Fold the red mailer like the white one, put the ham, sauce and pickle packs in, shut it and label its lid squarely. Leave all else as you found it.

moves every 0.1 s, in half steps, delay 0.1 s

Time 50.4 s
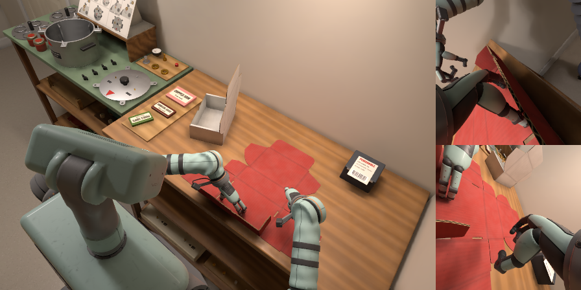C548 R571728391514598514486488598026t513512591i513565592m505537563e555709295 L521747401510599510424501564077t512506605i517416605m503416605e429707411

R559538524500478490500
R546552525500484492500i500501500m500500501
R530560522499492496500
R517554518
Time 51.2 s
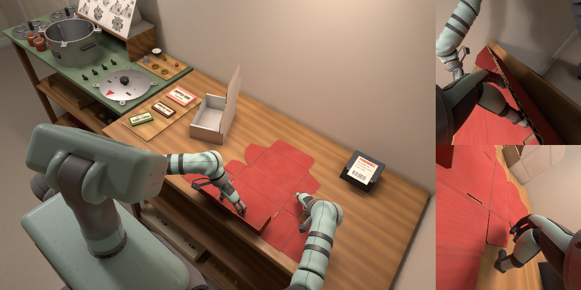C548 R586747400518597516468491594026t513513591i513566591m505537563e556704307 L522747401510599510424501564077t512506605i518416605m503416605e429707411

R493510507
R490504508
R488502508502500500500t501500500
R493496505507500503500t502500500
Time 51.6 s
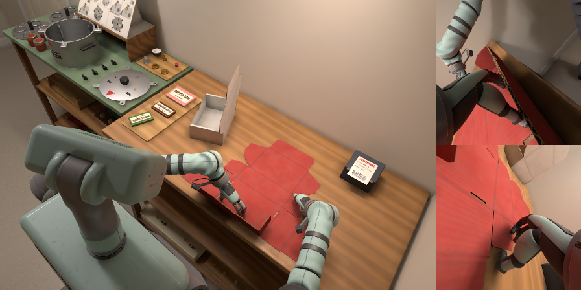C548 R584750401518597516468490594026t512513590i513566591m505537563e554705309 L521747401510599510424502564077t512506605i517416605m503416605e429707411

R498488502515500505500
R496476501523500507500t503501500
R494470501529500510500e484522478
R491464504534500513500
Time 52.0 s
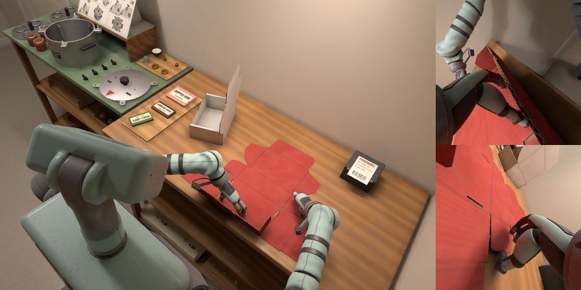C548 R584747402515595526469480593027t512512591i513566591m505537563e554707306 L522747401510599510424502565078t513506605i518416605m503416605e429707411

R486462508536500513500t503502499
R484464511525502507500t503502499
R477468516
R471472525502498500500
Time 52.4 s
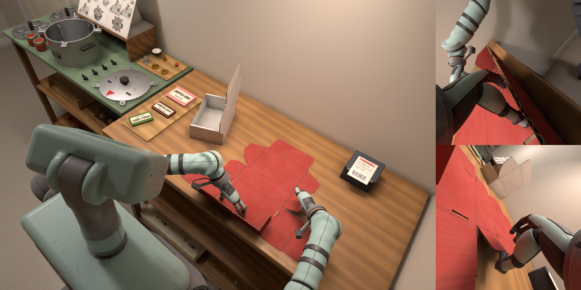C548 R582740404508588547471457586026t512513590i513566591m505537563e550711302 L522747401510599510424502564078t513507604i517416605m503416605e429707411

R464478530500496502500t505501500
R459486533497494504500
R461490533495490507500t504501500
R461496531488486508500t502501500
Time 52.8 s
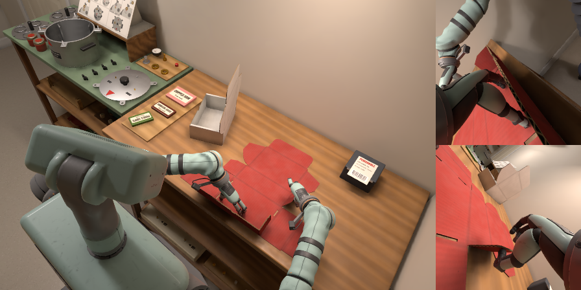C548 R575735409506588547469457585025t515513590i513566591m505537563e549710306 L522747401510599510423502564079t513507604i517416605m503416605e429707411

R459504531485484505500
R461512531479486504500t500501500
R464520528473488501500t499500500
R469526524473488501500
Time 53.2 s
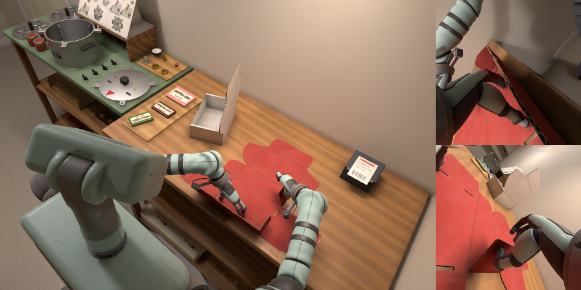C548 R566736416497593536462466586025t516514590i513566591m505537563e550705315 L521747401510599510423501564078t513507604i517415605m503416605e429707411

R476528520478490500500t498500500
R483526513482492497500
R488522508487494495500t498500500
R491518504491496496500
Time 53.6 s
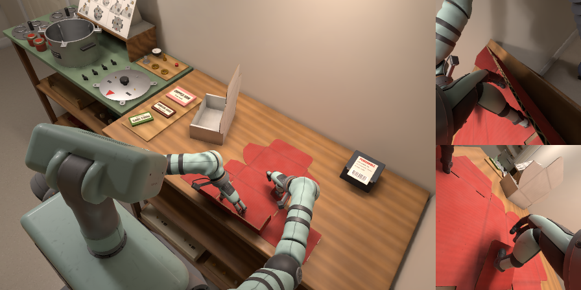C548 R560744420496598518454483587025t514514590i513566591m505537563e548697327 L521747401510599510423501564079t513507604i517415605m503416605e429707411

R495512503
R498506502498500498500
hold
hold
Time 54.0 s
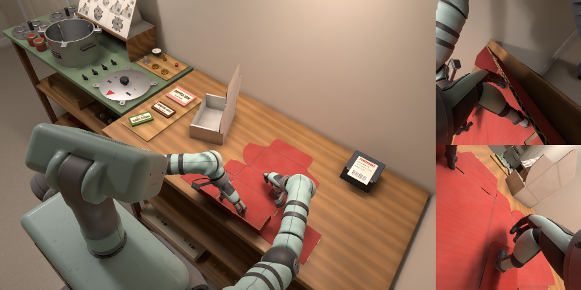C548 R559746421498599514452486587025t513514590i513566591m505537563e547696329 L521747401510599510423501564079t513507604i517415605m503416605e429707411

Rt500499501
hold
hold
hold
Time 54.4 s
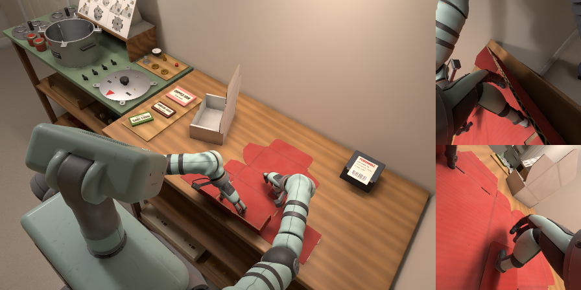C548 R559746421498599514453486587025t513513591i513566591m505537563e547696329 L521747401510599510423501564079t513507604i517415605m503416605e429707411

hold
R503482496508502502500
R507464493516504503500
R520450481518506503500t500500499
R533442468518506500500
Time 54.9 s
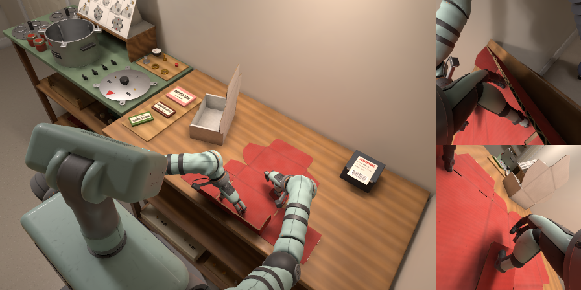C548 R560741420497598522455479587026t513513591i513566591m505537563e549700322 L521747401510599510423501564079t513507604i517415605m503416605e429707411

R547448448515506495500
R556462432508504491500
R555482419500502492500t501500500
R549502414493500493500
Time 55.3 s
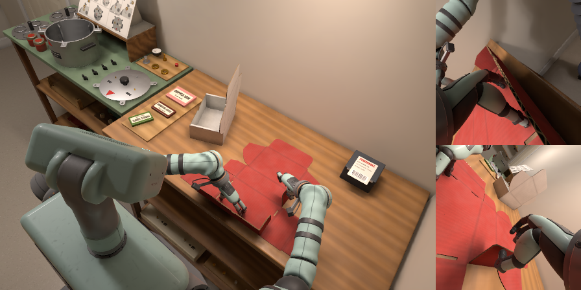C548 R571731408503595530457474586026t513513590i513566591m505537563e556704307 L521747401510599510423501564079t513507604i517415605m503416605e429707411

R544512411491500494500
R542516410489500496500
R542518410489500496500
R540520412489500496500t499500500e508504440
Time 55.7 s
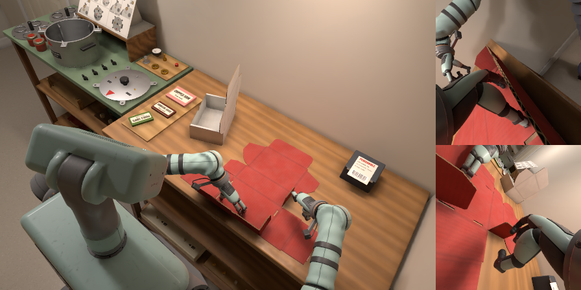C548 R581734388508597524456482588026t514513590i513566591m505537563e560705291 L521747401510599510423501564079t513507604i517415605m503416605e429707411

R537526417489500496500
R531534427491500496500
R521540447
R508544469
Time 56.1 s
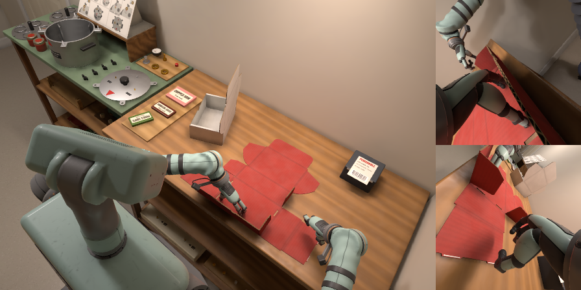C548 R588740371511598517456489589026t513513590i513566591m505537563e561706282 L522747401510599510423501564079t513507604i517415605m503416605e429707411

R500542488498500500500
R496534499
R493520505
R490508508
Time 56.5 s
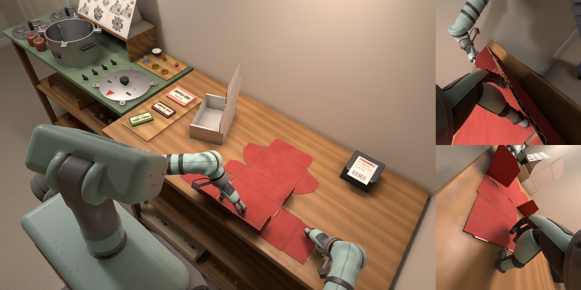C548 R589750367511598516456490589026t513513590i513566591m505537563e558708280 L522747401510599510423502564079t513507604i517415605m503416605e429707411

R488504510t501500500
R487502512502500500500
R490498508509500504500
R495492503518500510500
